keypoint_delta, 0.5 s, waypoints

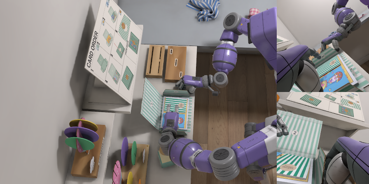R 59 1585 988, -67 71 -21, -73 -59 33, 0, tips 21 45 80, 17 46 124, 6 44 74, -10 40 66. L 34 1555 817, 5 89 46, -10 46 -88, 84, tips 15 22 118, 21 -114 119, 5 -41 64, -13 -116 116. Base. Camera 1596, -7 84 53, 100 9 0

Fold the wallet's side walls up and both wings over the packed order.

R499501496501500500501500500t501499501i500501500m500500500r500500500 L502494510500497506500500497t500499501i500500500m500500500r500499499 B500500500
